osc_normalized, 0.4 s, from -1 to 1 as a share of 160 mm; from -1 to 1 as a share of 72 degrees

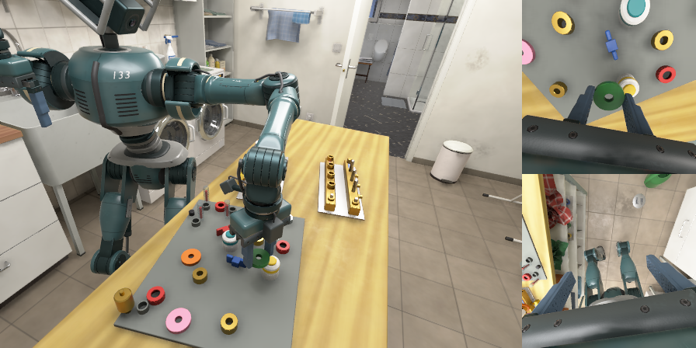R 347 -63 1152, 0 0 -100, 0 -100 0, 110. L 490 474 955, 0 1 -100, -66 75 1, 44. Base. Camera 871 473 1383, -85 -1 -52, -5 100 6

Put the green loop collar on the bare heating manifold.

[0.000, 0.000, 0.000, 0.000, 0.000, 0.000, -1.00, -0.423, 0.369, 0.123, 0.002, 0.000, 0.104, 0.38, 0.000, 0.000, 0.000]
